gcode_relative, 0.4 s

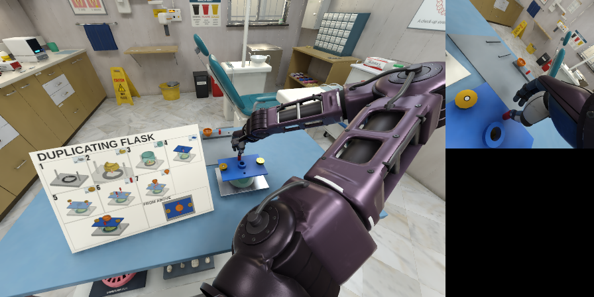R 290 -486 119, 0 0 -100, 82 -57 0, 14, tips 13 26 104, 20 53 105, 5 53 105, -8 34 55, -18 33 50. Base. Head -57 41. Camera 93 -71 530, 41 -63 -66, -84 -54 0

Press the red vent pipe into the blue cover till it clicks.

G91 G1 X-0.4 Y0.5 Z-5.6 A0.0 B0.0 C0.0 S16.0
